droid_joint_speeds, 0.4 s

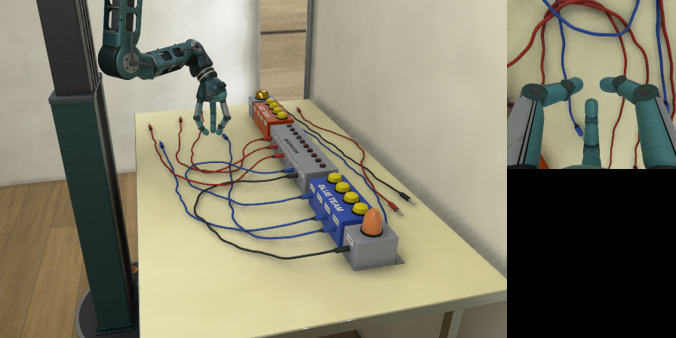R joints -42 -22 113 -44 -91 -103, 251 33 875, -4 -15 -99, -77 63 -6, 26, tips 0 -22 152, 19 11 152, -18 11 152. Torso joints 823. Base. Camera 123 -1321 1417, 17 88 -45, 98 -19 -1

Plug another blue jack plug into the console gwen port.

[-1.57, -0.09, 0.03, 0.10, -0.41, 0.54, 0.82, 0.000, 0.000, 0.000, 0.000, 0.000, 0.000, 0.000, 0.000, 0.000, 0.000, 0.000, 0.000, 0.000]
